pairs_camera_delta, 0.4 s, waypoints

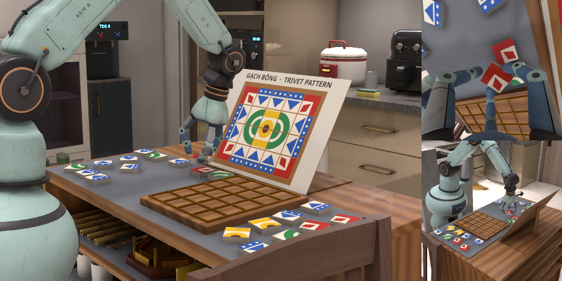R -29 32 1456, -26 93 27, 93 32 -20, 46, tips 0 -27 145, 30 14 146, -30 14 146. Base. Camera 418, 0 -98 -21

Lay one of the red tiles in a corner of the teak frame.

position x=+69 y=+11 z=-52 rotation rx=-1.4 ry=+26.1 rz=+10.6 grip=-15 thumb thumb_x=+0 thumb_y=+0 thumb_z=+0 index index_x=-9 index_y=-2 index_z=-2 middle middle_x=+9 middle_y=-2 middle_z=-2
